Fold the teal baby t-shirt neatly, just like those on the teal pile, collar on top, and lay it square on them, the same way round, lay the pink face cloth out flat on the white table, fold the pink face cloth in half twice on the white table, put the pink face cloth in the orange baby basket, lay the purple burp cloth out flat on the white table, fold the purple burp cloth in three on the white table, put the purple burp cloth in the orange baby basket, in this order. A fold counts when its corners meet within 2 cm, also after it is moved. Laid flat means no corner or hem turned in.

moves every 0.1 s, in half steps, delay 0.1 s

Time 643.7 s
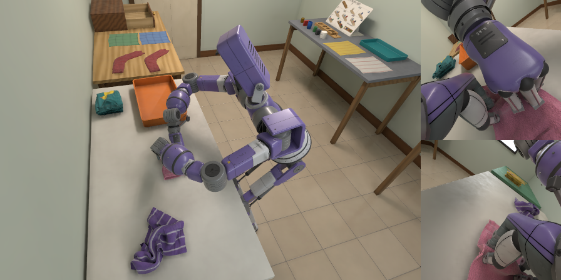C546 R479749462500600500529500404003t515532625i521550625m506550626r487548622e490698555 L459749458500600500528500404004t517468624i522449626m508449626r487453622e520693389

R500472500t505539482 L498472499
R500470500 L500472500
R500470500 L500472500
R500472500503502499500 L500472500
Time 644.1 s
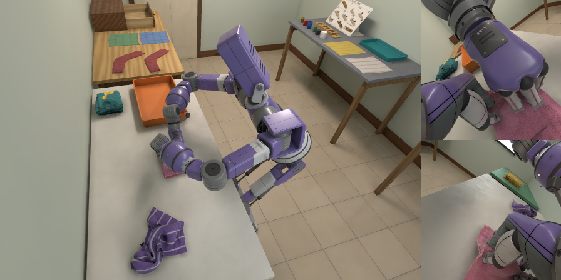C546 R479743462500600500529500404003t515532625i521550625m506550626r487548622e489696555 L458743458500600500528500404004t517468624i522449626m508449626r487453622e519691388

R500476500 L500476500
R500478500500500500500 L500480500
R500482500 L500484500
R500488500 L500488500
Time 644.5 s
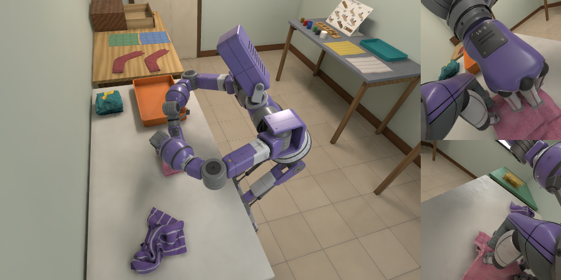C546 R479738462500600500528500404003t515532625i521550625m506550626r487548622e489693555 L458739458500600500528500404004t517468624i522449626m508449626r487453622e519688388

R500494500
L500498500
L500500500499500502500
hold
